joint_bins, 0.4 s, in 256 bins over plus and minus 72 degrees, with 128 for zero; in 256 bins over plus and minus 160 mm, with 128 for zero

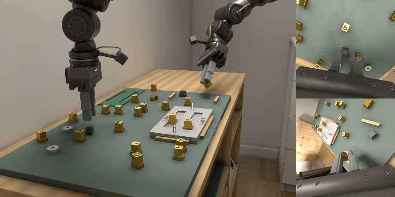R joints 95 64 -122 120 -25 18 -78, 419 -228 84, 2 75 -66, 68 -49 -54, 15. L joints 104 12 -126 80 -59 19 -2, 599 168 70, 0 0 -100, -34 94 0, 23. Torso joints 740. Base. Camera 165 732 307, 42 -86 -28, -90 -43 -3

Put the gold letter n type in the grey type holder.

125 127 125 119 137 146 64 0 128 128 128 128 128 128 128 54 128 128 128 128
